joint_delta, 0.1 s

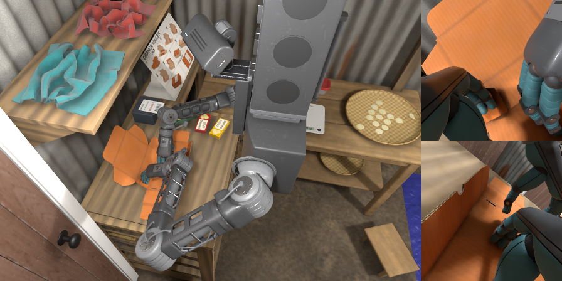R joints 18 30 -36 107 64 -77 -50, 417 -73 27, 1 2 -100, -1 100 2, 83, tips 15 -2 125, 21 96 125, 4 95 126, -12 97 121. L joints 61 33 -98 120 12 -87 98, 441 43 51, 13 0 -99, -99 -4 -13, 51, tips 15 -14 124, 21 -80 125, 4 -80 125, -12 -81 122. Torso joints 745. Base. Camera 65 652 1216, 12 -59 -80, -98 -19 -2

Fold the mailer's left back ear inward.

R498496492486490505497501t497504500i501500500m496507501r500501500 L502523501530496491497501t500500500i500500500m500500500r500500500 T499 B500500500
